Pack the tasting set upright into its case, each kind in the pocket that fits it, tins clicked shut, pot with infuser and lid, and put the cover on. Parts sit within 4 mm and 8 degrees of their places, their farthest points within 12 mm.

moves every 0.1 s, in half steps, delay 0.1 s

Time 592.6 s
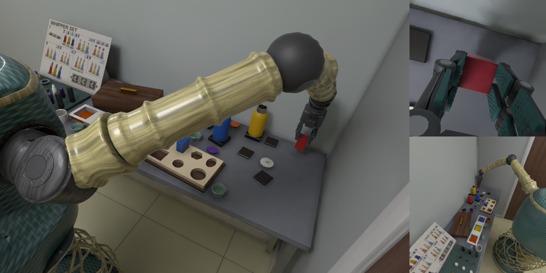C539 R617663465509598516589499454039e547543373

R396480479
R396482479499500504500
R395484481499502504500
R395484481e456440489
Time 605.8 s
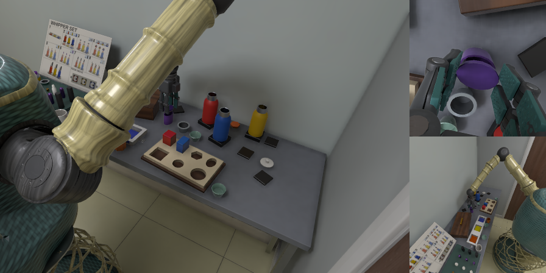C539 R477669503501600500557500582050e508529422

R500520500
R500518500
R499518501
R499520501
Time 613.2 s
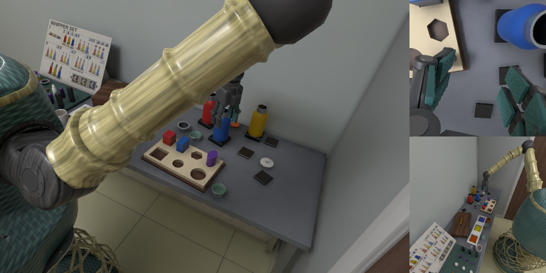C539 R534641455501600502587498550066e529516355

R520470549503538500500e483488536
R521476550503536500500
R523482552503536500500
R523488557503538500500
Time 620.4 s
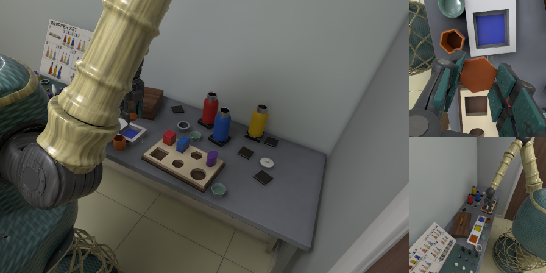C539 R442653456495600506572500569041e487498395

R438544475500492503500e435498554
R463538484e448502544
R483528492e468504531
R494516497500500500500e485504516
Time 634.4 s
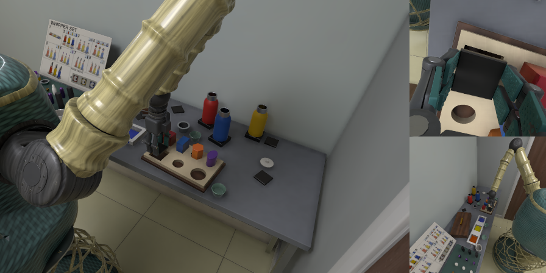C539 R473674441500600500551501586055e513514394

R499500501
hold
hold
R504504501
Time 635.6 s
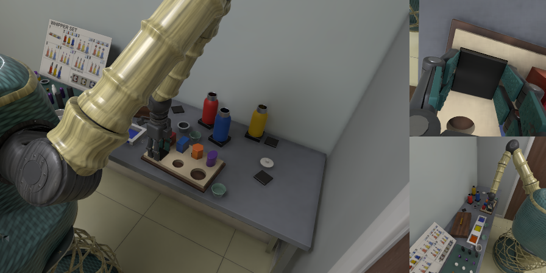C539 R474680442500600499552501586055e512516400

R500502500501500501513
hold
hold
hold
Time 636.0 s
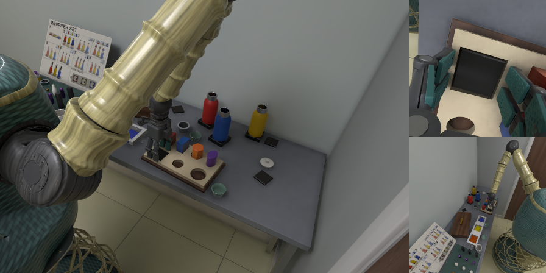C539 R474680442499600500552501585068e512516399

R499492501
R500480500
R502462504
R503442514e518486443
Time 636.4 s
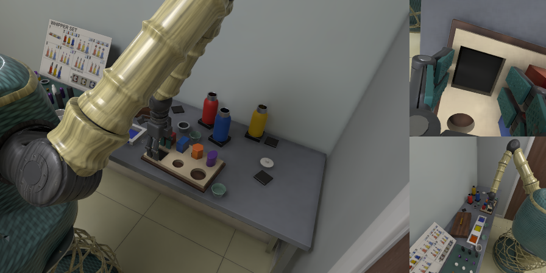C539 R474676442499600500552500586068e513514395

R504430534500502497500e522490441
R507428556500506497500e517496456
R510438578500512500500e508500483
R511452593499520501500e499504513
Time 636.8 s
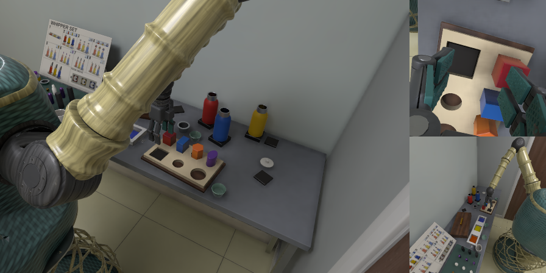C539 R476661453500600500556500583068e517513385

R513468600500526500500e491510538
R513480603500526500500
R515490604501526501500
R515498604503528500500
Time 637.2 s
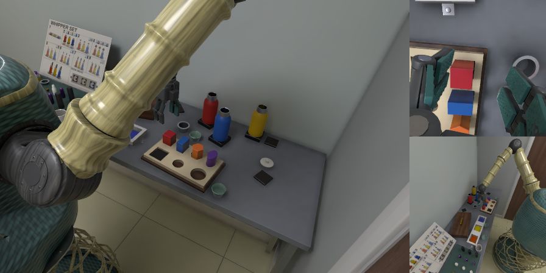C539 R479656476499600499571501571068e514516396

R513506603501528499500e478524570
R513514603500528500500
R513522603501528501500
R515528601503526500500
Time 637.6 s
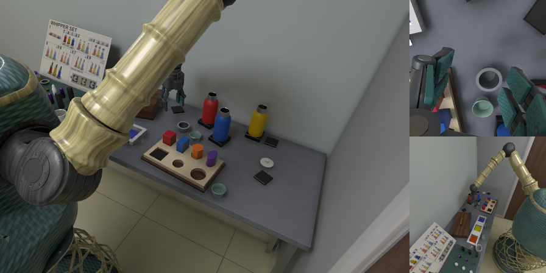C539 R481659499499600499584501554068e510523412

R514534599501526499500e476544576
R513538597501526499500e477550574
R513540589501522499500e480552569
R512540577503516497500e483552559
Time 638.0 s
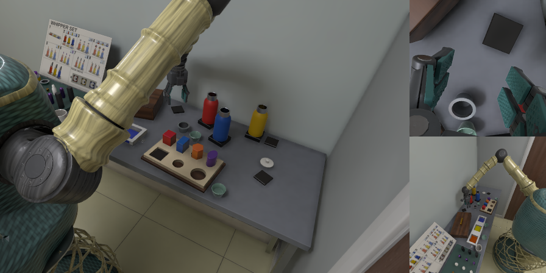C539 R484666520499600498593501537068e505534428

R509536558504508498500e489542544
R505530532503502500500
R503518514
R502508504
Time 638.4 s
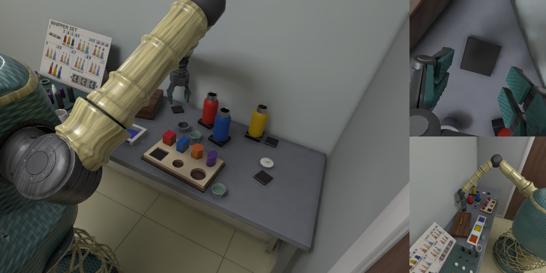C539 R485673529500600499594501533068e504541435

hold
hold
R499510501500500500504
R499520504
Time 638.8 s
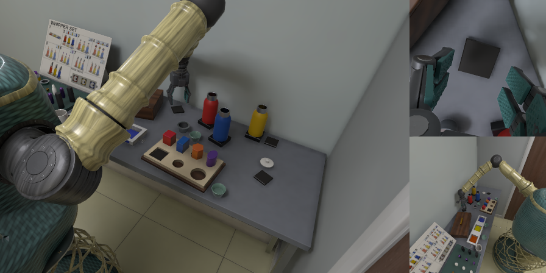C539 R485674529500600500594500534070e504542436

R497534506
R497542506
R497542503
R499532501
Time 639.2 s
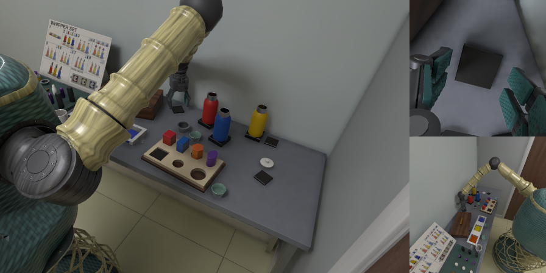C539 R485682531500600500594500534072e503547440

R499522499
R499516499
R500510500
hold
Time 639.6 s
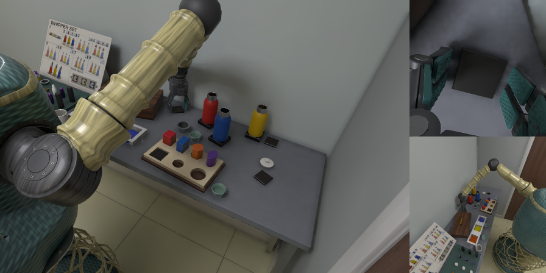C539 R485686530500600500594500534072e503549441

hold
hold
R499498501501500499472
hold
hold
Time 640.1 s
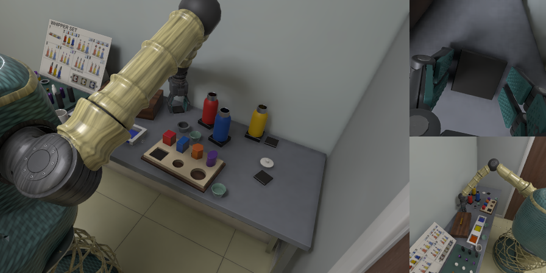C539 R485686531500600500594500534055e502549441

hold
hold
hold
R500494497
R498482496
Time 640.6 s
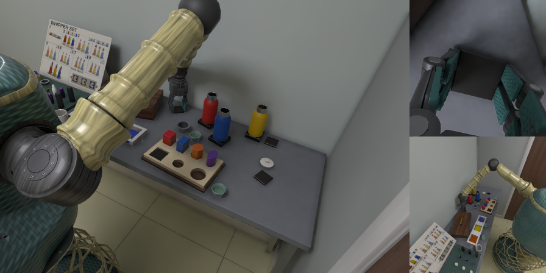C539 R485686530500600500594500534055e502548441

R498466484e508478480
R495454465499502501500
R491446442499510501500
R488444423500518500500
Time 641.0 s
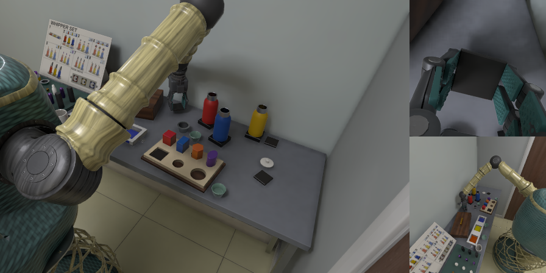C539 R484677523500600500595500530055e503539434

R486446413500526500500
R484448409499532501500
R486456404497532503500e485428437
R486460401497532503500e484432435
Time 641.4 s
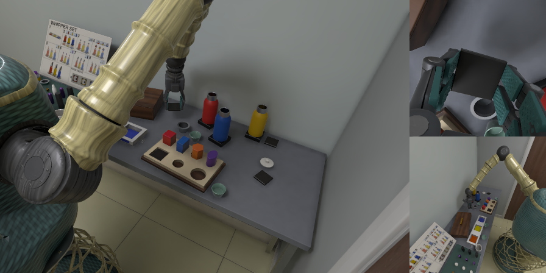C539 R481666503500600501600500508055e499521420

R487466400499534501500e477434437
R485472399497534500500e471438440
R485480396497534500500
R487488394499534501500
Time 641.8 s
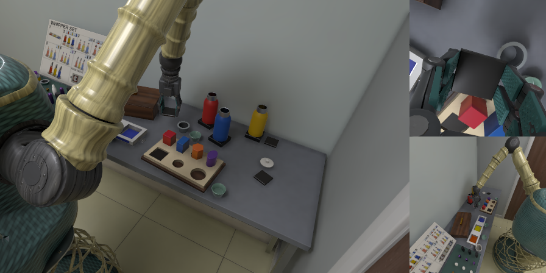C539 R479659480500600501598500482055e492507407

R487496394499534501500
R485502396497534500500
R484512397497532500500
R484524400499528501500
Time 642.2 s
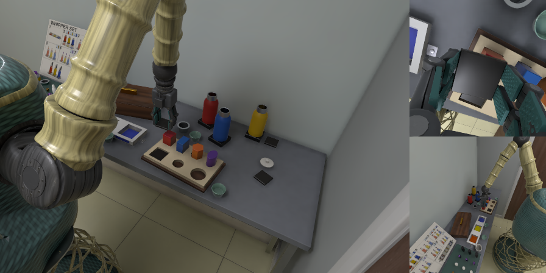C539 R476660457500600501591500458055e482497398

R489538413499520501500e475492506
R492552432499512501500e481510532
R494552459e484518546
R497540483e487520543
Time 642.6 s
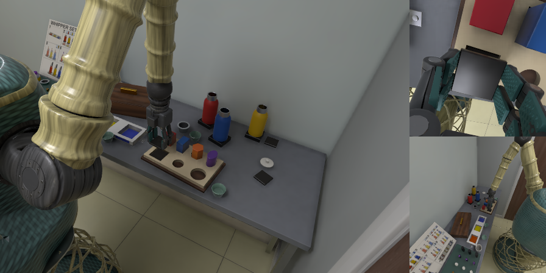C539 R474670442500600500585501448055e477498403

R497524494e494514530
hold
hold
hold
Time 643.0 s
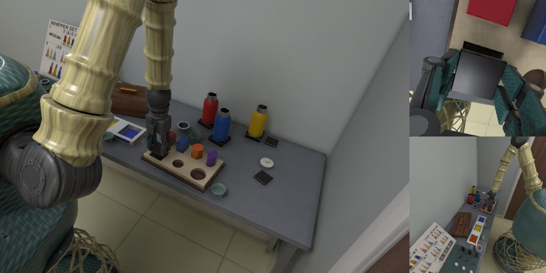C539 R474673441500600500586500448055e476499407

hold
R501510501
R503520503
R502524504
R500522503
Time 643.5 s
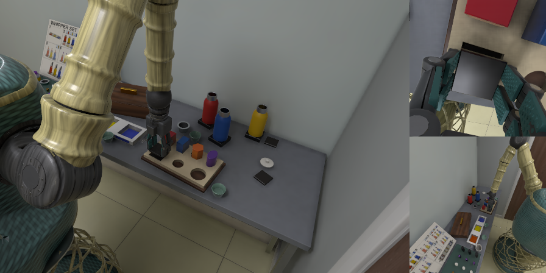C539 R474676442500600500586500448055e476502411

R499520499
R499516499
R500510500
hold
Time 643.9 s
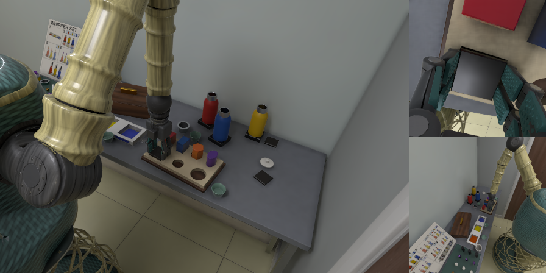C539 R474680442500600500586500448055e475504416

hold
R500502500500500500517
hold
hold
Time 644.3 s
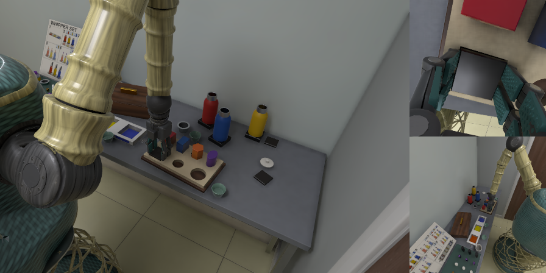C539 R474680442500600499585500448069e475505416

hold
R500492500
R501482499
R511466497
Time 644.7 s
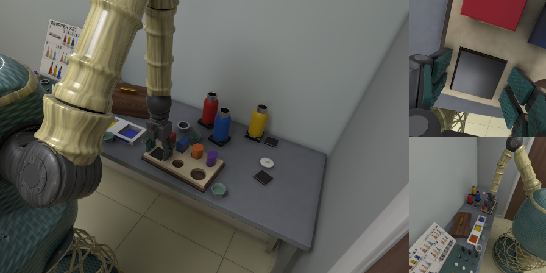C539 R474679442500600500586500448072e475503414

R527448495
R549440491
R572444488500502500500
R589452484500506500500
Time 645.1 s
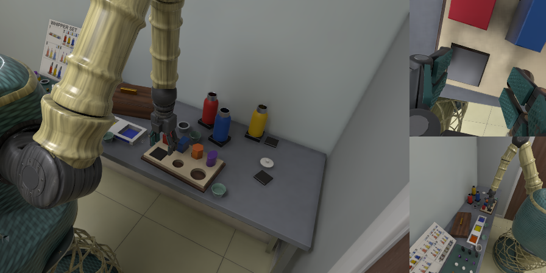C539 R482668440500600500585500448072e485497395

R597462484499508499500
R600472484500508497500e557504427
R603480484500510497500e556510435
R606486481499510499500e549512445
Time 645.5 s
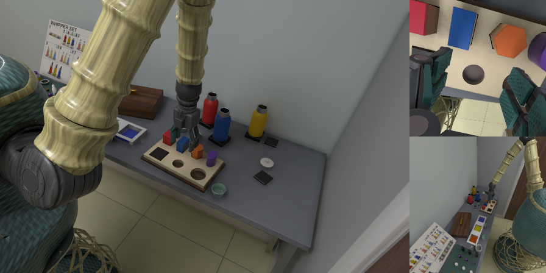C539 R503660437500600500582501443072e499497377

R606492484499510499500e545516455
R604496485500510497500e544520462
R604502483500510497500
R606508481500510497500
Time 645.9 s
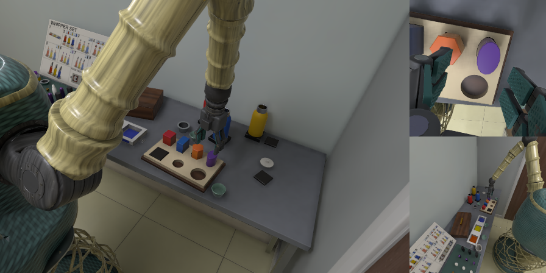C539 R526658433499600500578501437072e511502366

R604514483499510499500
R603518484499510499500e549534483
R603522484500510497500e549538486
R601526483500510497500e548540490
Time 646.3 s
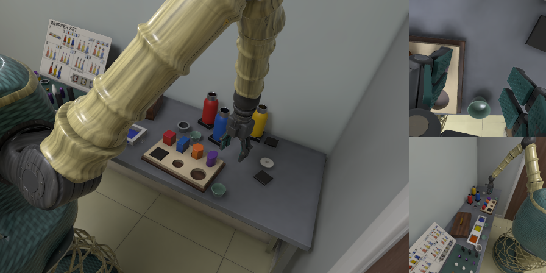C539 R549661429499600500573501431072e522510360

R601530483500508497500e548544493
R593532486500508497500e544544494
R579532486e538540497
R559528490
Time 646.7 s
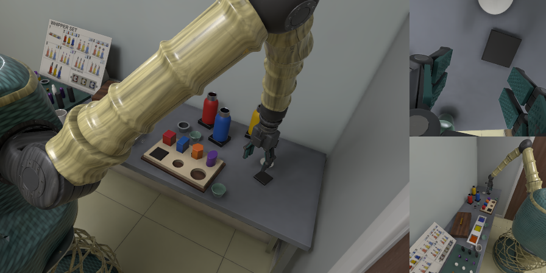C539 R571668425499600500568500427072e532520358

R535522495
R517514499
R504506501
hold
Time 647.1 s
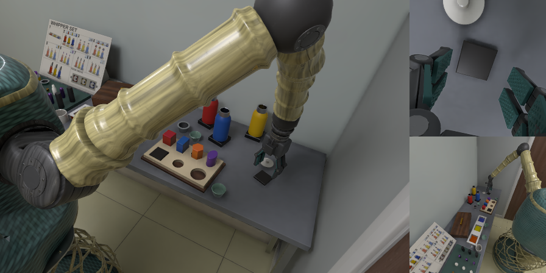C539 R578673424500600500568500427072e536524358

hold
R497498500500502500500
hold
R499504501500500500500
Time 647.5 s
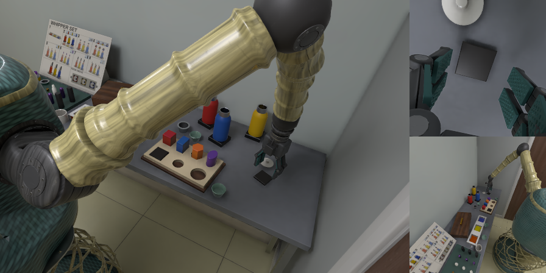C539 R578673424500600500568500427072e535523359

R497514503
R496526504
R496538504
R496542502500498500500
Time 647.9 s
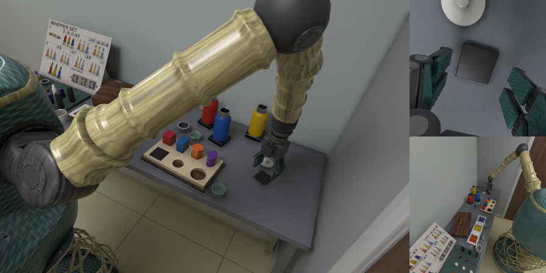C539 R577677425500600500568500427072e537526362

R497534500
R499524499
R500518500
R499512501
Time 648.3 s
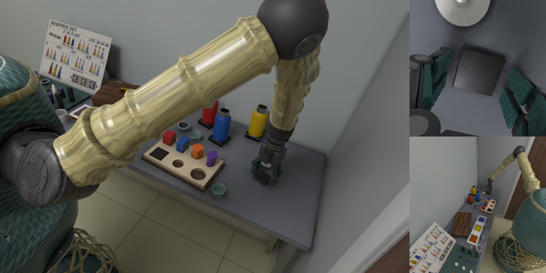C539 R577684425500600500569500427072e539530365

R499506501
hold
hold
hold
hold
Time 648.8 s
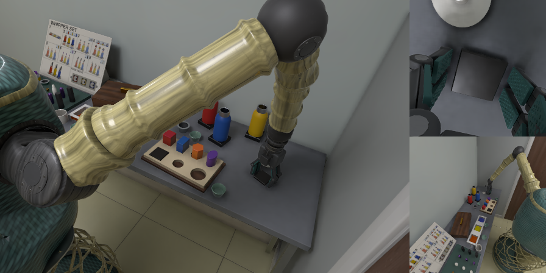C539 R577686425500600500569500427072e540530366

R499498499500500500472
hold
hold
hold
hold
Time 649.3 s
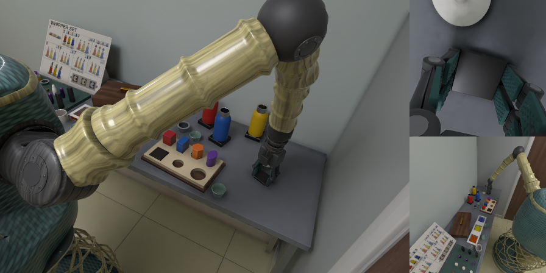C539 R577686425500600500569500427055e540530366

hold
R499492501
R499480501e495492487
R490462502e487478482
R476444502e474462481
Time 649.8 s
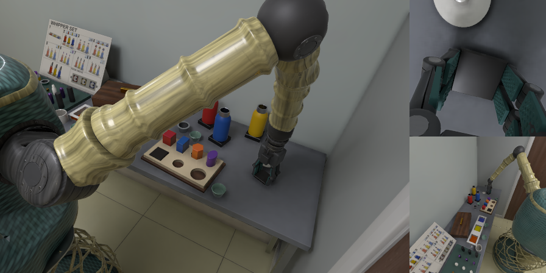C539 R577683425500600500569500427055e538528363

R455432507e460448484
R431432512500498500500e450442492
R413438517500494500500e445442498
R404450517499492501500e446448502
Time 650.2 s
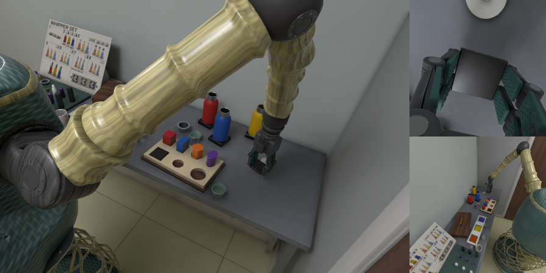C539 R565669427501600501569500428055e527515362

R399460517499490501500e449454507
R396466517499490501500e449458510
R394472519499490501500e449462513
R394478519500490503500
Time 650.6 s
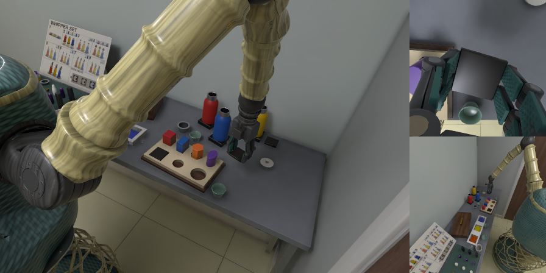C539 R543660430501600500574499433055e515505365

R394484519500490503500
R392490519500492503500
R390496521501492501500
R390502521501490501500e455480540
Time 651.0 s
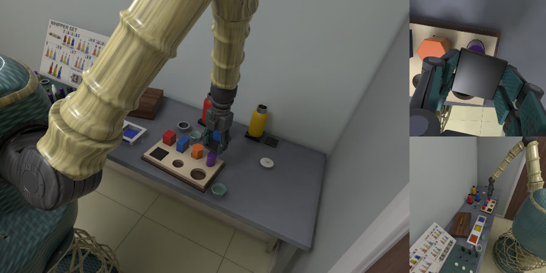C539 R520657434501600500579499438055e502498372

R392508519500490503500e459488544
R393514518500490503500e454490552
R392520519500490503500e450494560
R392524519500490503500e448498567
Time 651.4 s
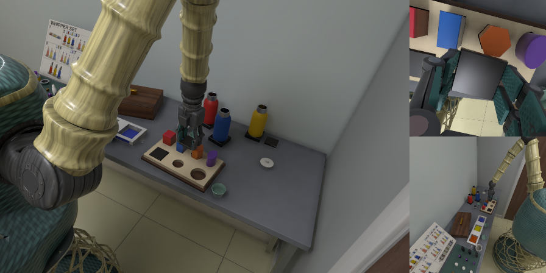C539 R497659438501600500583499444055e490495385

R402530517e448504570
R417538515501496501500e453512574
R441540510e465518566
R466534507500498503500e482518549
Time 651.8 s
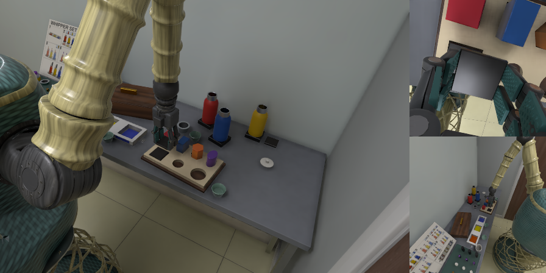C539 R477667441501600499585499448055e478497401

R486522503
hold
R500502500
hold
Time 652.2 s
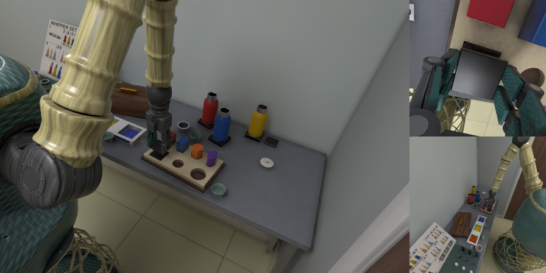C539 R474671441500600500586500448055e477498404

hold
R497510500
R497522500
R499526499
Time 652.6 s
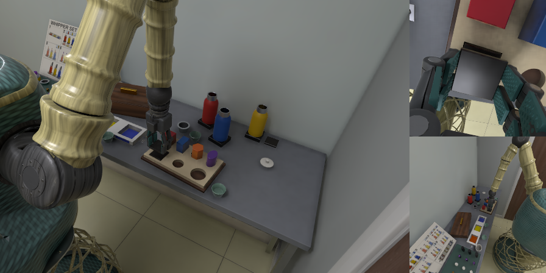C539 R474672441500600500586500449055e476500408

R500522500
R499520499
R497518500
hold
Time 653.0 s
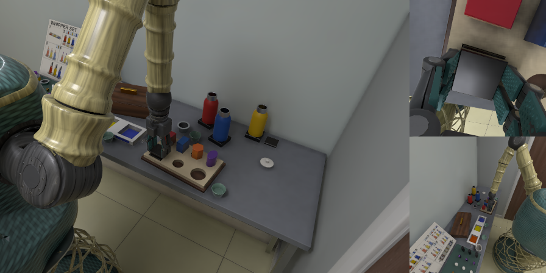C539 R474677441500600500586500449055e475503413

R500502500
hold
hold
R499500501500500500517
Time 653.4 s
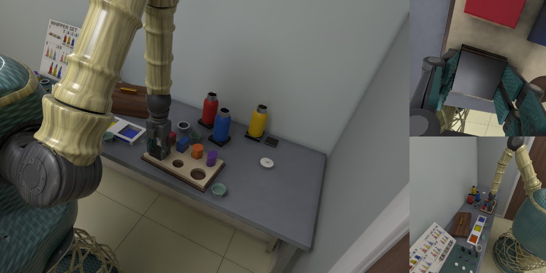C539 R474678441500600500586500449055e475503414

hold
hold
hold
R500496500
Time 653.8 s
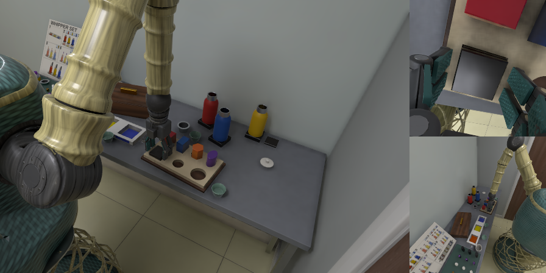C539 R474678441500600500586500449072e475503414

R501486501
R506474503
R520454505
R536438509501498499500
